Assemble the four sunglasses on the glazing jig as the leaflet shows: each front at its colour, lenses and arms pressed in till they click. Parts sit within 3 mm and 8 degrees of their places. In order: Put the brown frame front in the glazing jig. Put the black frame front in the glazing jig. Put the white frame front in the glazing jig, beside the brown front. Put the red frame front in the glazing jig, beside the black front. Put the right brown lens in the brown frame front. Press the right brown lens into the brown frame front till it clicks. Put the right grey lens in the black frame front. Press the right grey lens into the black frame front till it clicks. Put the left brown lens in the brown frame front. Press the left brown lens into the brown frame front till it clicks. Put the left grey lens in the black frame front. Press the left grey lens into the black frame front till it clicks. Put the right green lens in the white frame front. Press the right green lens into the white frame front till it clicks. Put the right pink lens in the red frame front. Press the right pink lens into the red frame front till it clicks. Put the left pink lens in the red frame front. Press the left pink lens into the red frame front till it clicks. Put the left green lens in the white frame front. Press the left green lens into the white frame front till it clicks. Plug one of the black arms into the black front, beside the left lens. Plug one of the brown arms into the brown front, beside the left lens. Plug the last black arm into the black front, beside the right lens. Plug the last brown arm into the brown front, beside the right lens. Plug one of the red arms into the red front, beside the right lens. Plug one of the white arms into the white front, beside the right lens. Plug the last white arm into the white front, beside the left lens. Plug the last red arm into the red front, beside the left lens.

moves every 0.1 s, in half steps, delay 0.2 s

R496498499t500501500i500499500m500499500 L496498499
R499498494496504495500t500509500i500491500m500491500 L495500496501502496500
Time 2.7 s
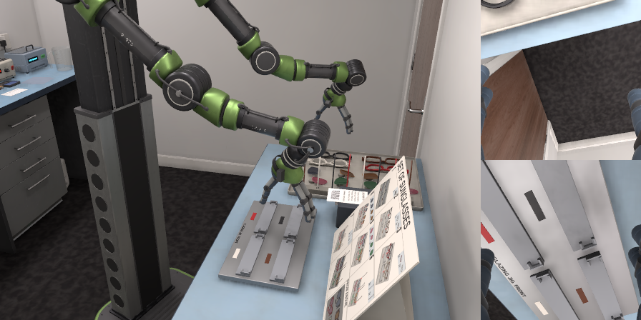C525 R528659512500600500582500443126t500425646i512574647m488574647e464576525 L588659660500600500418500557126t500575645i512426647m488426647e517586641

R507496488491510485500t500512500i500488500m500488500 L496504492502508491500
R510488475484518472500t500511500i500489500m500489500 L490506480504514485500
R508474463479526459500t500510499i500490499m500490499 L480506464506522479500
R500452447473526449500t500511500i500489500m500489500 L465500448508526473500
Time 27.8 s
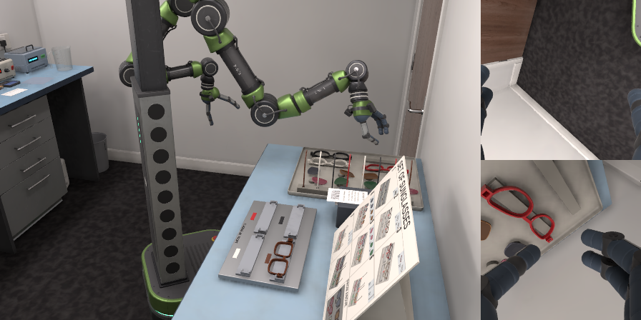C525 R620651614548587498557470576039t500472646i512527647m488527647e523628633 L477677745553585501416553492126t500575645i512426647m488426647e379620723

R528554569487440566500
R519544555489452557500
R509530537491464544500
R505518524496478528500
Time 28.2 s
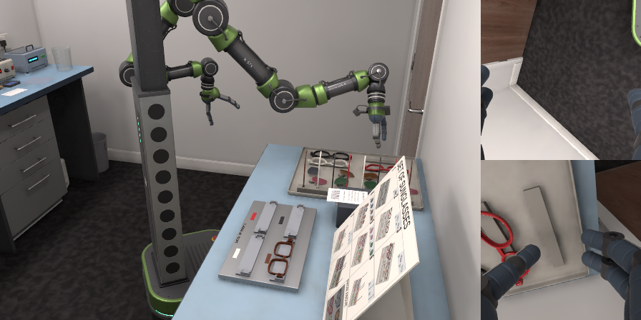C525 R625661626513599501535495594039t500472646i512527647m488527647e538617638 L477677745553585501416553492126t500575645i512426647m488426647e379620723

R500508510499488514500
hold
hold
hold
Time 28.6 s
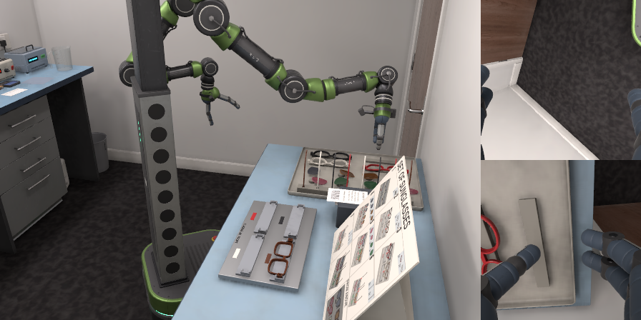C525 R625664629500600500526500597039t500472646i512527647m488527647e544611640 L477677745553585501416553492126t500575645i512426647m488426647e379619723

R499498502
B499500500
B493503500
B480509499
B467516499
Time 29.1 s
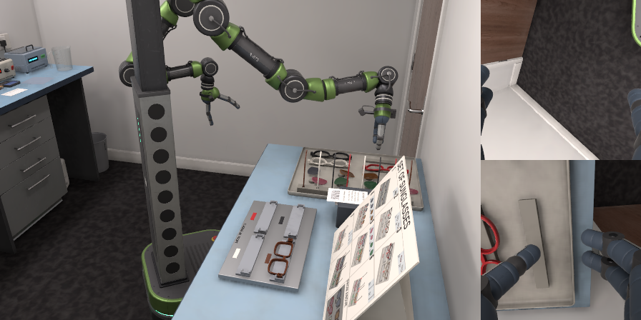C525 R625664629500600500526500597039t500472646i512527647m488527647e543611640 L477677745553585501416553492126t500575645i512426647m488426647e378619723

B456522499
B449525499
B447525498
B451524498
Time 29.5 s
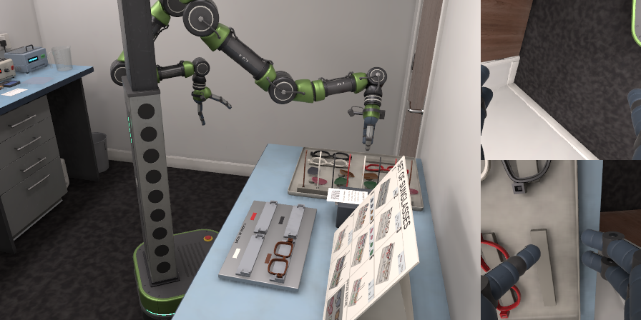C525 R609664631500600500526500597039t500472646i512527647m488527647e523612642 L461676747553585501416553493126t500575645i512426647m488426647e358619725

B458520499
B469515499
B482508499
hold
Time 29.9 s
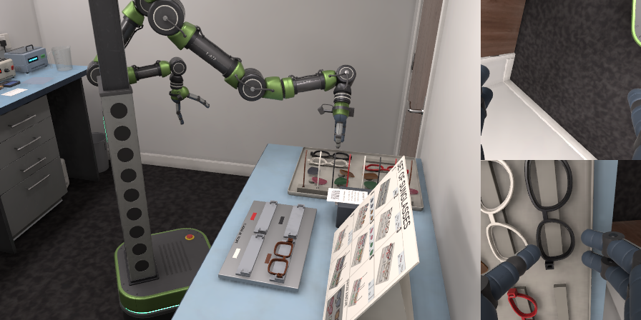C525 R585663633501600500526500596039t500472646i512527647m488527647e503611645 L438676750554584500416554493126t500575645i512426647m488426647e339620729

hold
hold
hold
hold
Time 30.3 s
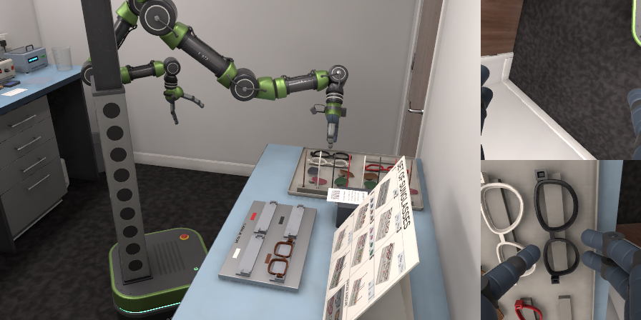C525 R583664633500600500526500596039t500472646i512527647m488527647e501611645 L436677750553585500416553493126t500575645i512426647m488426647e337620729

hold
hold
hold
hold
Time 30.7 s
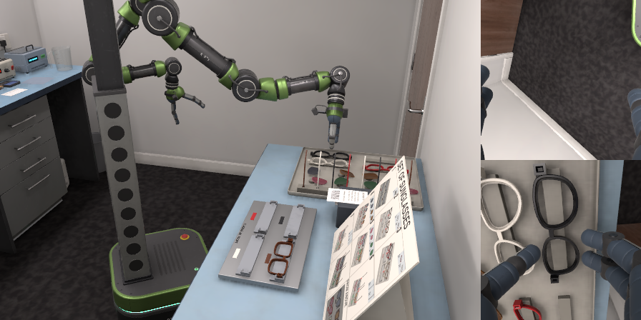C525 R583664633500600500526500596039t500472646i512527647m488527647e501611644 L436676750554584500416553493126t500575645i512426647m488426647e337619729

hold
hold
hold
R497508498i500499500m500499500
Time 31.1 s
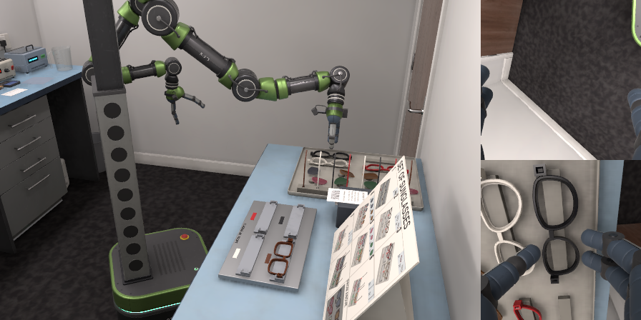C525 R583664633500600500526500596039t500472646i512527647m488527647e501611645 L436677750553585500416553493126t500575645i512426647m488426647e337620729

R498518496t500505499i500496499m500496499
R501526496t500501500i500499500m500499500
R501524496500502500500t500507499i500495499m500495499
R500516497t500499500i500500501m500500501
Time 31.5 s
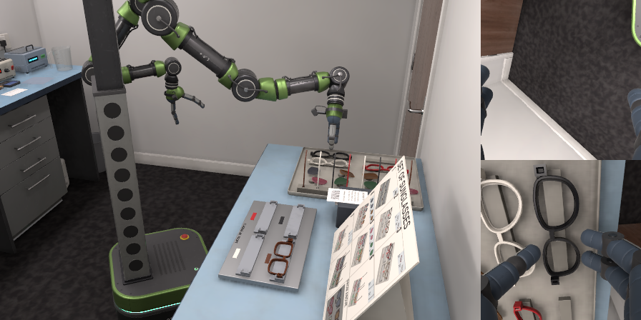C525 R583666632500600500526500596035t500474645i512526646m488526646e502611644 L436676750553584500416553493126t500575645i512426647m488426647e337619729

Rm500501500
Ri500502500
Rm500501500
hold
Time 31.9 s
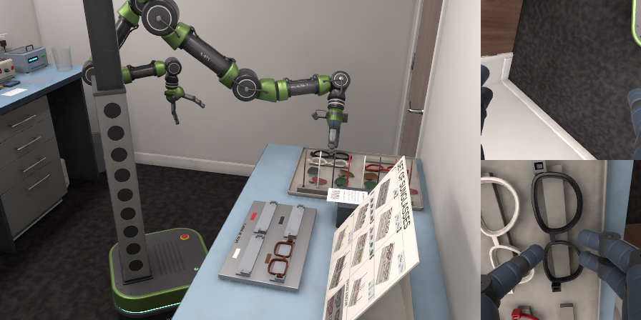C525 R583669632500600500527500596034t500474645i512525647m488525647e502610644 L436677750553585500416553493126t500575645i512426647m488426647e337619729

hold
hold
hold
R496498499
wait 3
R498506503
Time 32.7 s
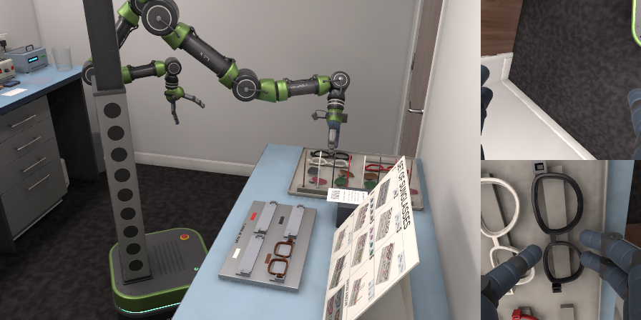C525 R583669632500600500527500596035t500473645i512526646m488526647e502611644 L436677750553585500416553493126t500575645i512426647m488426647e337619729

R496514505
R496524505
R496528505502500501500
R498526503
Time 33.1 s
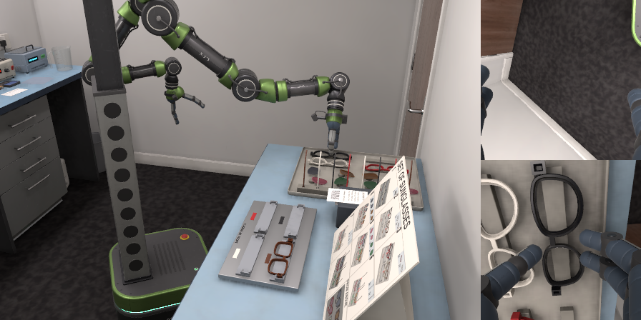C525 R583671632500600500527500596035t500473645i512526646m488526647e502611644 L436677750553585500416553493126t500575645i512426647m488426647e337619729

R499520502
R497512500
R497506500
hold
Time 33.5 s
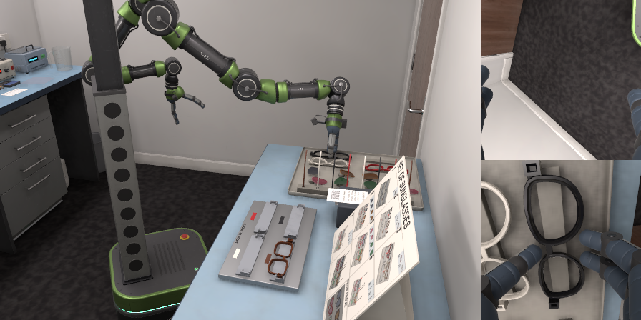C525 R583675633499600501527500596035t500473645i512526646m488526647e502610644 L436677750553585500416553493126t500575645i512426647m488426647e337619729

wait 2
Rt500503500i500496500m500496500
Rt500504500m500495500
Ri500496500m500495500
Rt500504500i500496500m500495500
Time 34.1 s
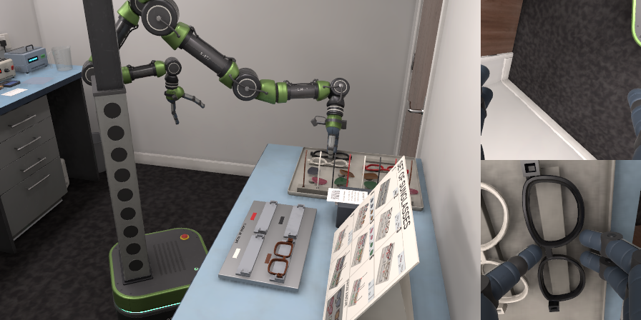C525 R583675633499600501527500596033t500475645i512524646m488524647e502610644 L436677750553585500416553493126t500575645i512426647m488426647e337619729

Rt500504500i500496500m500495500
Rt500501500i500499500m500499500
Rt500504499i500497499m500497499
Rt500505498m500496498
Rt500506498i500495498m500495498
R497494500i500495499
R497486500
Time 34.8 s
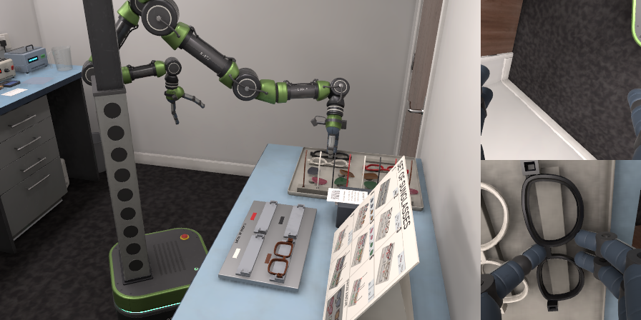C525 R583675633499600501527500596026t500478645i512521646m488520647e502610644 L436677750553585500416553493126t500575645i512426647m488426647e337619729

R497474500
R497466500
R497470500
hold
